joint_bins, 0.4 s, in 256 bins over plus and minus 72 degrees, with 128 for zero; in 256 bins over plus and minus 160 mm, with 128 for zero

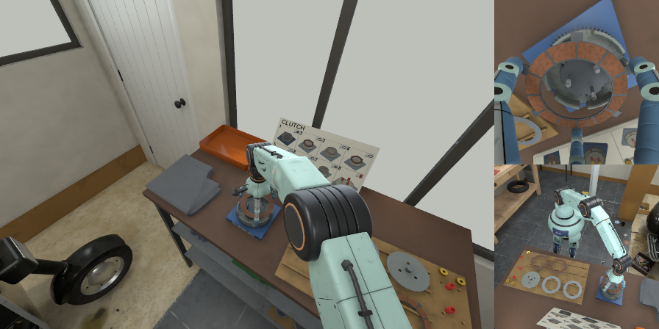R joints -47 62 55 -3 61 18, 454 492 101, -1 0 -100, 86 51 -1, 140, tips 0 -79 148, 68 39 148, -67 39 148. Torso joints 321. Base. Camera 36 257 776, 59 40 -70, 56 -83 0

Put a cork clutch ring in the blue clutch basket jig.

127 133 118 128 133 129 225 128 128 128 128 128 128 128 128 128 128 128 128 128
